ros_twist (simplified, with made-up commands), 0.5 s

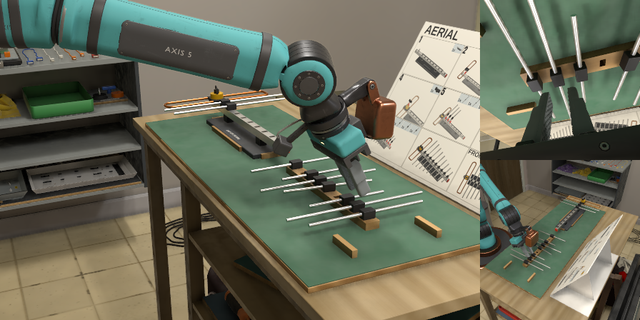R 748 -252 73, 44 -2 -90, 5 100 0, 21. Base. Camera 145 -1099 502, 39 85 -35, 91 -42 -3

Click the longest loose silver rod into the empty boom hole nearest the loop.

twist: {linear: {x: -0.001, y: 0.001, z: -0.039}, angular: {x: 0.00, y: 0.00, z: 0.00}}
gripper: {position: 0.021}
cmd_vel: {linear: {x: 0.000, y: 0.000}, angular: {z: 0.000}}
